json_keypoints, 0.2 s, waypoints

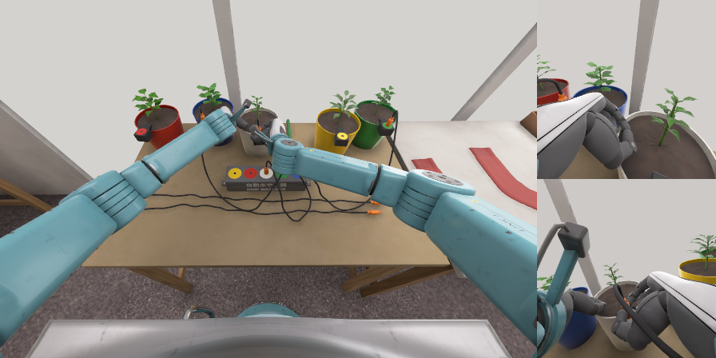R 639 36 152, 49 67 -56, 83 -55 7, 4, tips 22 34 106, 18 59 108, 6 45 62. L 718 89 131, 49 -51 -71, -73 -69 -1, 0, tips 17 -39 106, 19 -51 107, 7 -43 69. Base. Head 0 54. Camera 134 0 592, 59 0 -81, 0 -100 0
{"right": {"points": [580.5, -43.9, 219.7, 629.6, 42.5, 151.5, 649.2, 29.4, 153.1], "thumb": [21.7, 33.7, 105.7], "index": [18.2, 59.4, 107.6], "middle": [6.4, 45.3, 62.1]}, "left": {"points": [659.5, 150.7, 215.7, 711.0, 82.6, 130.7, 725.5, 96.3, 130.9], "thumb": [17.5, -39.4, 106.1], "index": [19.4, -51.2, 107.3], "middle": [6.7, -43.4, 68.5]}, "base": [0.0, 0.0, 0.000], "head": [0.000, 0.941]}

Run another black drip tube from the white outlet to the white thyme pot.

{"right": {"points": [580.0, -49.4, 221.5, 627.5, 38.3, 153.6, 649.2, 23.8, 155.1], "thumb": [21.7, 31.6, 105.7], "index": [18.4, 60.6, 107.3], "middle": [6.5, 44.6, 62.9]}, "left": {"points": [658.8, 151.0, 220.7, 709.9, 82.6, 135.8, 724.5, 96.3, 135.8], "thumb": [17.2, -40.8, 105.0], "index": [19.5, -49.0, 106.2], "middle": [6.7, -43.4, 68.4]}, "base": [0.0, 0.1, 0.000]}
